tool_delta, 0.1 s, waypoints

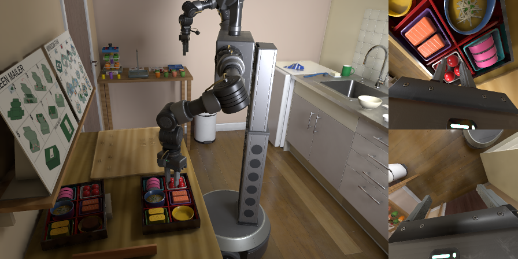R -51 405 2068, 0 100 0, -11 0 -99, 110. L -75 700 977, 0 100 0, -83 0 56, 32. Base. Camera 753, 1 43 90, 100 -2 0

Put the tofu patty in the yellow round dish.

R499500501 L464536470500500501500 B500500500
